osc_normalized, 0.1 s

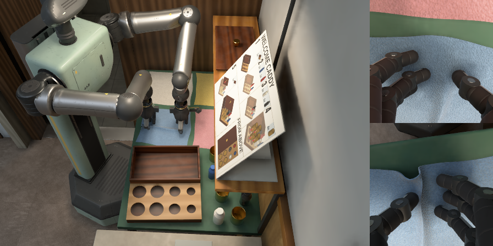R 301 104 818, -1 2 -100, -36 93 2, 30, tips 0 -25 145, 23 15 147, 0 22 146, -23 10 147. L 453 164 818, 0 1 -100, 39 -92 -1, 26, tips 0 35 145, 23 -25 147, 0 -9 146, -23 -25 146. Base. Camera 908 -696 2065, -28 55 -78, 89 45 0

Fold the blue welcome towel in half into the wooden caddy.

[0.002, -0.001, 0.000, 0.000, 0.000, 0.000, 0.60, 0.000, 0.006, 0.004, 0.000, 0.000, 0.000, 0.000, 0.000, 0.000, 0.000, -0.010, 0.001, 0.000, 0.000, 0.000, 0.000, 0.000, 0.000, 0.64, 0.000, 0.000, 0.000, 0.000, 0.000, 0.000, 0.000, 0.000, 0.000, 0.000, 0.000, 0.000, 0.000, 0.000, 0.000]
